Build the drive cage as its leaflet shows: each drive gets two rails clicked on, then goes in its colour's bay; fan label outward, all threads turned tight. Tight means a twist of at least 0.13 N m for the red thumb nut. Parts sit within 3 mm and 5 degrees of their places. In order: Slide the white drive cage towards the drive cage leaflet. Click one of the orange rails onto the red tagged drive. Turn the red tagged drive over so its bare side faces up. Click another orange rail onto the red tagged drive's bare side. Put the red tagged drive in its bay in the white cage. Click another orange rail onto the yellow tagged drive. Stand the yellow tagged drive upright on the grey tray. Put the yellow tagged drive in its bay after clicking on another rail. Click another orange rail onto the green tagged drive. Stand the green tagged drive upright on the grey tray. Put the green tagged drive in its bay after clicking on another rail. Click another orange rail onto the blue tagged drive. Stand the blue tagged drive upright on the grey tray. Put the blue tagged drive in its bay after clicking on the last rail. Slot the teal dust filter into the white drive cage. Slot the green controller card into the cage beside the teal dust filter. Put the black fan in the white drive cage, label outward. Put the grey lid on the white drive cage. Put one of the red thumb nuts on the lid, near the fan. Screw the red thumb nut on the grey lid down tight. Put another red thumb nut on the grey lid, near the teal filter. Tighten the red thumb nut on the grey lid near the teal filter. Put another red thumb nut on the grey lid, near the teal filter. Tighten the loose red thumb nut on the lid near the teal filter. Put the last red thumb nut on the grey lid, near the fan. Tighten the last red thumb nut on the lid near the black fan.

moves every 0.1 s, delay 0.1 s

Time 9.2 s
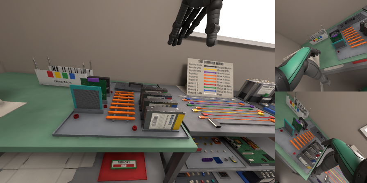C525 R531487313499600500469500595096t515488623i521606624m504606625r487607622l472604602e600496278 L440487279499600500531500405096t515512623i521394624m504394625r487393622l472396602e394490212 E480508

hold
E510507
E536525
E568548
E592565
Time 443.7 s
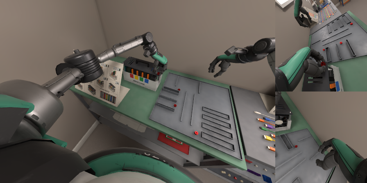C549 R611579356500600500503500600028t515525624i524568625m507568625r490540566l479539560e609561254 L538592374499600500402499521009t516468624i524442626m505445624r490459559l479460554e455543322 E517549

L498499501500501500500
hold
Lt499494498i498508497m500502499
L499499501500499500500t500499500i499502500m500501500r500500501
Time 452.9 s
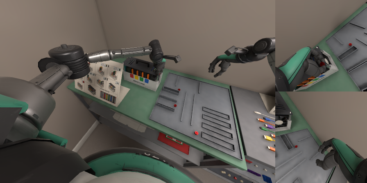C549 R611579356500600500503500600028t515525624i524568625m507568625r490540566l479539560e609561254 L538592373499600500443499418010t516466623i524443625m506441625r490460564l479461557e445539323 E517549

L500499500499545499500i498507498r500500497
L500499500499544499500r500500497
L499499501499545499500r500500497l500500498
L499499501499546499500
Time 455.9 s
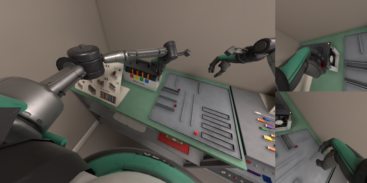C549 R611579356500600500503500600028t515525624i524568625m507568625r490540566l479539560e609561254 L538591374501600500527500404025t515473624i524433625m506434625r490460565l479461559e459539323 E517549

L499501498499453501500i500505500m500505500
L499502498499465501500t500501500i500505500m500505500
L499501498500484502500t500501500i500505500m500505500
L499500499500507501500i500505500m500505500
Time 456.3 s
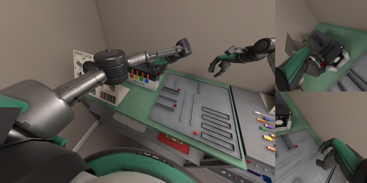C549 R611579356500600500503500600028t515525624i524568625m507568625r490540566l479539560e609561254 L538592374501600500576500435016t515470624i524439625m506440625r490460566l478461559e480539316 E517549

L500500499499529500500i500505500m501500500e464499516
L499501499499543500500i500505500
L500500499500551500500i500505500
L500500499500557500500t500496499i499501499m500503499e443498511
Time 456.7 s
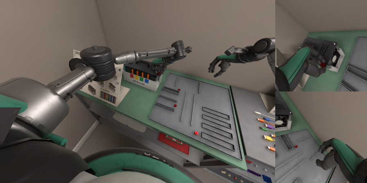C549 R611579356500600500503500600028t515525624i524568625m507568625r490540566l479539560e609561254 L538592374499600500539500408014t515472625i524444626m507441625r490460566l478461559e469539320 E517549

L500500498499559500500t501490498i499503498m499505498r500500498l501500499
L500499498499558499500t501486496i498505497m499507497r500500497l501500497
L500499499499554499500i498508497e466498500
L500499499500549499500i498509497m500507498r500500497
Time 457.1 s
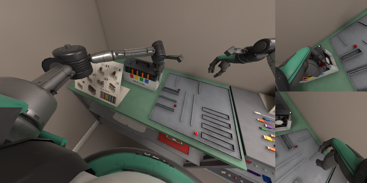C549 R611579356500600500503500600028t515525624i524568625m507568625r490540566l479539560e609561254 L538592374499600500464499407010t516468624i524443626m506443625r490460564l479461558e447539323 E517549

L500499500500545498500t499490497r500500497l501499497e487500499
L499499500499543499500m500507497
L499499500499542499500r500500497
L499499500499543499500r500500497l500500498
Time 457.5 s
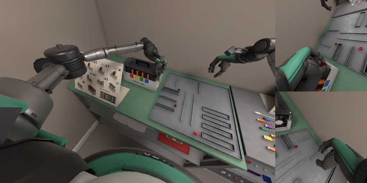C549 R611579356500600500503500600028t515525624i524568625m507568625r490540566l479539560e609561254 L538592373499600500409499459010t516468624i524444626m506443625r490460561l479460554e441539323 E517549

L499499500500545499500
L499499500500542500500
L499499500499526500500r500499498l500499499
L499499500499510500500
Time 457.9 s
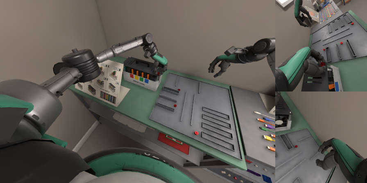C549 R611579356500600500503500600028t515525624i524568625m507568625r490540566l479539560e609561254 L538592373499600501402499519010t516468624i524444626m506443625r490460558l479460553e453542323 E517549

Lt499491498i498507498m500505498l500499499
Lt498493498i499506498r499499499l500499499
Lt499495499i499504499m500503499
L499499501500499500500t500498499i500502499m500502499r500499500
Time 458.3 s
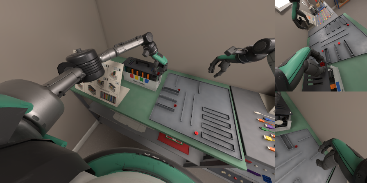C549 R611579356500600500503500600028t515525624i524568625m507568626r490540566l479539560e609561254 L538592373500600500403500523010t515468624i524444626m506443625r490459557l479459551e457542322 E517549

L499499501500495500500t501500500i500500499m500500499r501501501l500501501
L499499501500480500500t500501500i500499500m500499500
L499498500500463500500t500502500i499498500m500498500e461496502
L499497500500456499500t500502500i499498500m500498500
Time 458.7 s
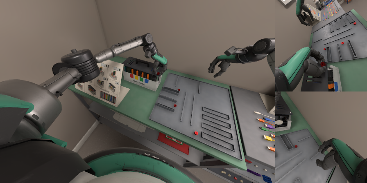C549 R611579356500600500503500600028t515525624i524568625m507568625r490540566l479539560e608561254 L538592373499600500401499510013t516469624i525442626m507442625r491459557l478459552e452543323 E517549

L499498499500457499500t500505500i500494500m500493500r500500501l501500501
L501500499500458499500t500503500i500492499m500493500r499500503l501502502e487499499
L502500499500456500500t499501500i499493499m500495500r499501504l501501505
L501500499500454500500i499497499r499500506e507503500
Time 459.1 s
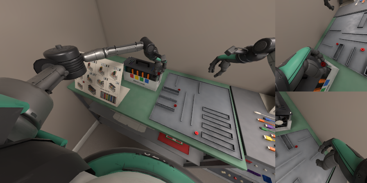C549 R611579356500600500503500600028t515525624i524568625m507568625r490540566l479539560e609561254 L538591374500600500415500448023t516473624i524436626m507436625r491460559l479460553e441539323 E517549

L501499500500451500500l500500503
L500501500500446500500i500501500r500499503l500500502
L500500501500442501500r500500502l500500502e545498500
L500500500500440501500
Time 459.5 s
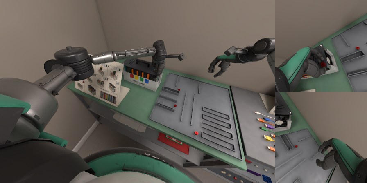C549 R611579356500600500503500600028t515525624i524568625m507568625r490540566l479539560e609561254 L538592374501600500483500401025t515473624i523433625m507434625r490460565l479461558e448541323 E517549

L501499500500442501500t500496500i500502500m500504500r500500501
L500501499499447501500t500495500i500504500m500505500l500500501
L499503498499452502500m500505500e560493481
L499502498499466502500t501501500i500504500m500505500
